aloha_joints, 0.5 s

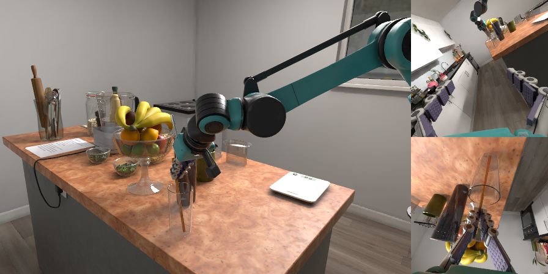R joints 41 42 117 -39 75 72, 453 -752 172, -21 -63 -75, 95 -31 -1, 5. L joints 12 57 154 86 97 68, 580 35 128, 9 -99 -7, -93 -5 -36, 116. Torso joints 272. Camera 926 -240 463, -73 -64 -26, -66 75 3
[0.209, 0.988, 2.694, 1.500, 1.694, 1.186, 1.00, 0.718, 0.726, 2.037, -0.682, 1.309, 1.259, 0.05, 0.272]

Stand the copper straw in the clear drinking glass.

[0.209, 0.989, 2.694, 1.501, 1.694, 1.186, 1.00, 0.718, 0.728, 2.041, -0.680, 1.310, 1.258, 0.24, 0.272]
